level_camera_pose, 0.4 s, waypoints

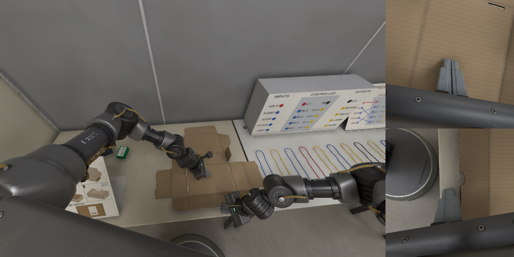R 135 728 170, -42 90 10, -28 -24 93, 0. L 77 746 351, 51 86 6, 11 0 -99, 0. Base. Camera 1544, 0 74 67, 100 0 0
R534682292458590510472476593000 L519686338551586506511500401000 B500500500

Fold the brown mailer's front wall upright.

R533679297458590510472477593000 L519688338550587506511500401005
